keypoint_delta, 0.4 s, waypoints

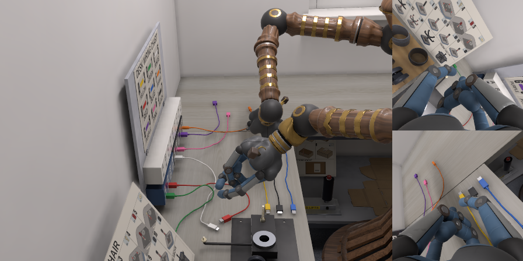R 215 898 1584, 0 67 74, 0 74 -67, 0, tips 0 26 137, 17 0 178, 0 -26 95, -17 0 179. L 28 719 963, -77 63 -10, -62 -78 -8, 0, tips 0 -26 137, 17 0 178, 0 25 95, -18 0 179. Base. Camera 962, -3 49 87, 100 6 0

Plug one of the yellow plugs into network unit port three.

R496510479518502498515502497t500509484i500500500m500501515r500500500 L500500501501500499501500499t500492485i500500500m500499515r500500500 B500500500
